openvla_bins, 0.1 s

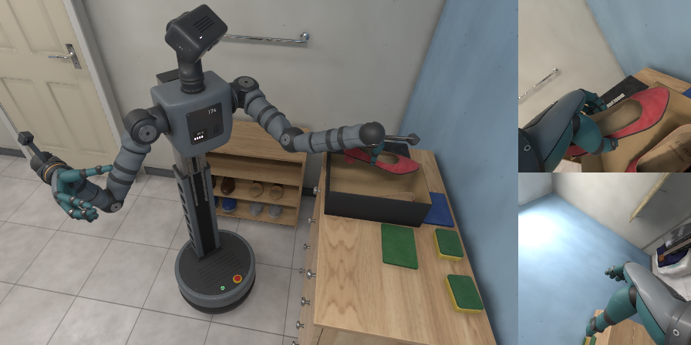R -362 33 728, 99 -5 -11, -3 73 -68, 96, tips 15 -12 123, 21 106 124, 4 106 125, -13 107 122, -28 104 102. L 368 -60 1035, 16 61 78, -29 78 -55, 57, tips 15 -10 124, 20 -83 125, 4 -80 125, -13 -77 121, -27 -77 109. Camera 855, 1 -73 -69

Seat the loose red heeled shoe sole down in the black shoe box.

128 128 128 128 128 128 255 128 128 128 128 128 128 128 128 128 128 128 128 128 128 128 125 128 133 128 125 126 111 128 128 128 128 128 128 128 128 128 128 128 128 128 128 128
